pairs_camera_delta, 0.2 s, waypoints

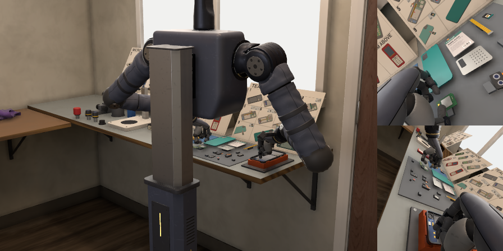R 294 123 1916, -12 84 53, -39 -53 75, 0, tips 21 44 80, 18 47 124, 6 43 74, -10 40 66, -22 39 60. L 64 83 2182, 3 96 27, -67 22 -71, 11, tips 17 -29 106, 17 -65 108, 7 -44 74, -10 -40 66, -21 -39 59. Base. Camera 1479, -1 -97 -25

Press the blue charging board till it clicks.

R: position x=+0 y=+7 z=+2 thumb thumb_x=+0 thumb_y=+0 thumb_z=+0 index index_x=+0 index_y=+1 index_z=+0 middle middle_x=+0 middle_y=+0 middle_z=+0 ring ring_x=+0 ring_y=+0 ring_z=+0 little little_x=+0 little_y=+0 little_z=+0 | L: position x=+1 y=+9 z=+2 grip=+1 thumb thumb_x=+0 thumb_y=+0 thumb_z=+1 index index_x=+0 index_y=+0 index_z=+0 middle middle_x=+0 middle_y=+0 middle_z=+0 ring ring_x=+0 ring_y=+0 ring_z=+0 little little_x=+0 little_y=+0 little_z=+0 | base forward=+0 left=+0 turn_left=+0.0
